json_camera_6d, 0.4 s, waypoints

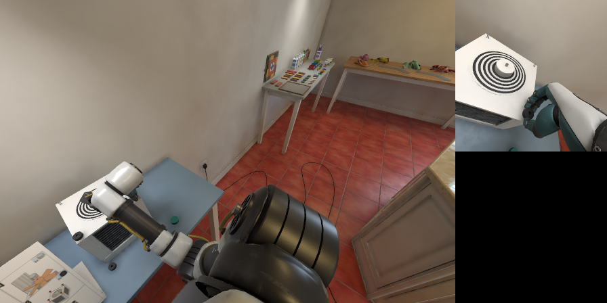R -358 168 665, -1 74 67, -62 -53 58, 16, tips 14 30 124, 25 61 126, 6 60 125, -10 43 56, -22 42 51. Base. Head -64 42. Camera 795, 0 -74 -67
{"arm": {"position": [-0.358, 0.168, 0.665], "rotation": [-0.782, 0.411, -0.468, -0.623, -0.526, 0.579], "gripper": 0.016, "thumb": [0.014, 0.030, 0.124], "index": [0.025, 0.061, 0.126], "middle": [0.006, 0.060, 0.125], "ring": [-0.010, 0.043, 0.056], "little": [-0.022, 0.042, 0.051]}, "base": [0.000, 0.000, 0.000], "head": [-1.115, 0.734]}

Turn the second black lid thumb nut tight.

{"arm": {"position": [-0.358, 0.168, 0.665], "rotation": [-0.869, 0.325, -0.373, -0.495, -0.585, 0.643], "gripper": 0.000, "thumb": [0.021, 0.058, 0.113], "index": [0.022, 0.046, 0.120], "middle": [0.006, 0.047, 0.119], "ring": [-0.010, 0.044, 0.056], "little": [-0.021, 0.041, 0.052]}, "base": [0.000, 0.000, -0.001], "head": [-1.113, 0.733]}
